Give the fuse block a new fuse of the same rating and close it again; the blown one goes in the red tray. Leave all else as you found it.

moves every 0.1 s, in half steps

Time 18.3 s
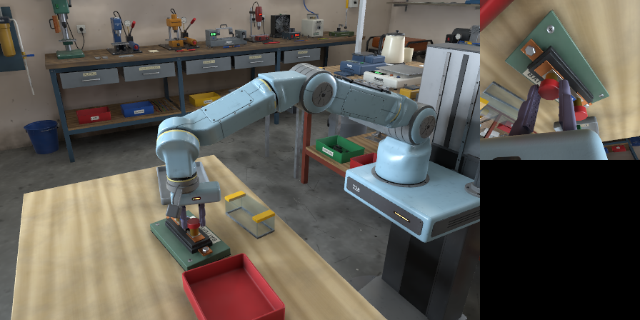C525 R465620422501600500401501484028e536552459

R505496491499394502500
R509496492499394504500
R510494495499390504500
R511494497499390502500
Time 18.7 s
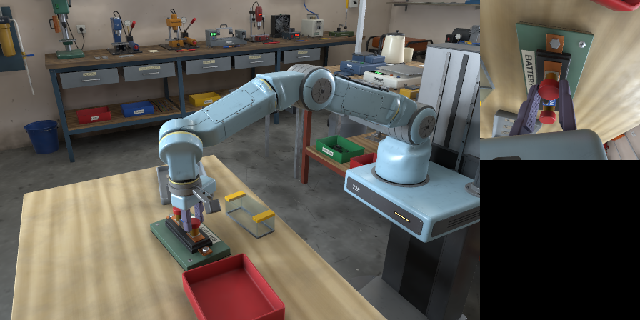C525 R467620420500600501452501412028e536551460

R513494500498388501500
R512494501498390501500
R511494505498392501500e494482527
R510492507498390501500e493482531
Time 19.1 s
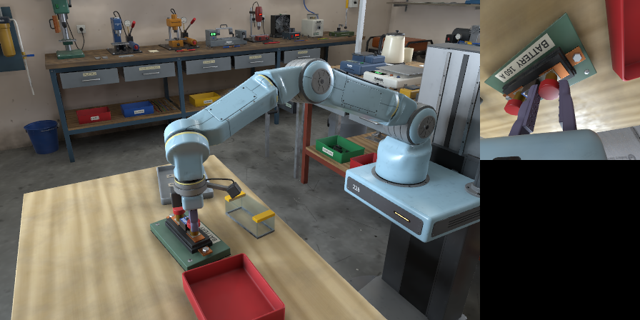C525 R470620419500600501533501406028e535548464

R510492509498388501500e495482532
R509492511498388499500
R506492514498392499500
R504492514498396499500
